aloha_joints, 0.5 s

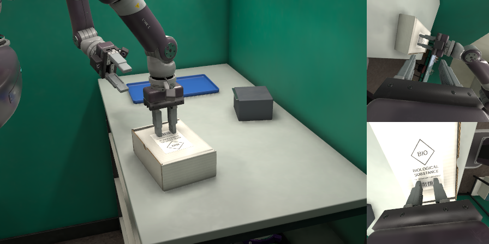R joints -28 54 29 61 0 36 -71, 484 35 87, 0 0 -100, -99 -16 1, 30. L joints 35 38 45 91 -104 -69 -84, 406 184 192, 37 -85 -37, 15 -34 93, 60. Torso joints 829. Base. Camera 267 -947 585, 24 87 -43, 96 -28 -4
[0.613, 0.661, 0.788, 1.595, -1.808, -1.211, -1.464, 0.64, -0.484, 0.948, 0.503, 1.058, 0.001, 0.636, -1.243, 0.32, 0.829, 0.000, 0.000, 0.000]

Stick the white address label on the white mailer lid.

[0.613, 0.661, 0.789, 1.596, -1.808, -1.211, -1.465, 0.64, -0.394, 0.720, 0.566, 1.247, 0.000, 0.612, -1.332, 0.64, 0.829, 0.000, 0.000, 0.000]
